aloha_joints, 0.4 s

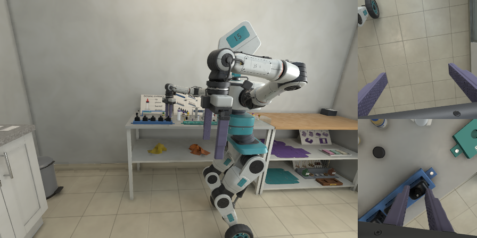R joints 68 59 -60 90 -101 101 165, 487 -379 75, 0 0 -100, -67 74 0, 32. L joints -12 115 11 72 114 -95 -12, 386 600 244, 0 0 -100, 0 100 0, 128. Torso joints 315. Base. Camera 549 1080 469, -10 -96 -28, -99 10 4
[-0.214, 2.013, 0.188, 1.252, 1.996, -1.661, -0.209, 1.00, 1.190, 1.026, -1.055, 1.572, -1.768, 1.758, 2.881, 0.25, 0.315, 0.000, 0.000, 0.000]

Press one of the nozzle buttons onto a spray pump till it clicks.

[-0.213, 2.012, 0.188, 1.252, 1.995, -1.661, -0.209, 1.00, 1.257, 1.029, -1.026, 1.579, -1.734, 1.846, 2.890, 0.21, 0.315, 0.000, 0.000, 0.000]
